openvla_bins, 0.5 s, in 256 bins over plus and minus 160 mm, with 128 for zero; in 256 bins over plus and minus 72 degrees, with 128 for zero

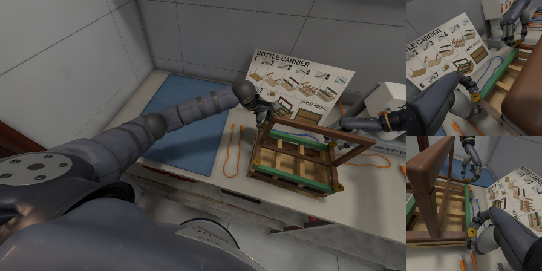R 503 28 598, -19 71 68, -71 -57 40, 31, tips 15 24 125, 23 69 125, 7 70 125, -10 40 63, -21 39 58. L 250 -44 647, 18 72 67, -75 54 -38, 30, tips 15 -25 124, 24 -69 125, 7 -70 125, -10 -41 61, -22 -40 56. Base. Head 25 55. Camera 643, 0 -57 -82

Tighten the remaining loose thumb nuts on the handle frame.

127 128 127 128 125 125 83 128 128 128 128 128 128 128 128 128 128 128 130 128 128 129 127 127 127 128 125 125 79 128 128 128 128 128 128 128 128 128 128 128 131 128 128 129 128 128 128 128 128
